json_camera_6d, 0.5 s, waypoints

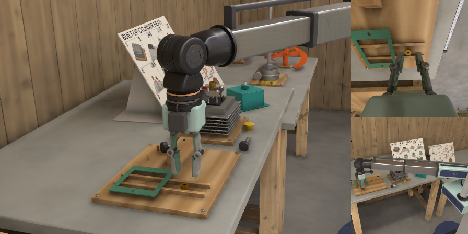R 21 100 939, 4 95 32, 94 7 -34, 30. Base. Camera 446, -4 -95 -32
{"arm": {"position": [0.021, 0.100, 0.939], "rotation": [0.342, -0.318, 0.884, 0.939, 0.071, -0.338], "gripper": 0.030}, "base": [0.000, 0.000, 0.000]}

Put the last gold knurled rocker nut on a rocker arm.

{"arm": {"position": [0.020, 0.127, 0.952], "rotation": [0.339, -0.317, 0.886, 0.940, 0.070, -0.334], "gripper": 0.030}, "base": [0.000, 0.000, 0.000]}
